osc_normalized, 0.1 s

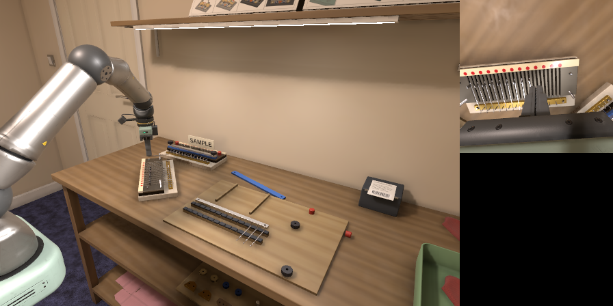R 613 165 907, 0 0 -100, 66 75 0, 1. Base. Camera -67 -711 1343, 76 52 -38, 57 -82 0

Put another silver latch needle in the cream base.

[0.000, 0.003, -0.004, 0.000, 0.000, 0.000, 1.00, 0.000, 0.000, 0.000]
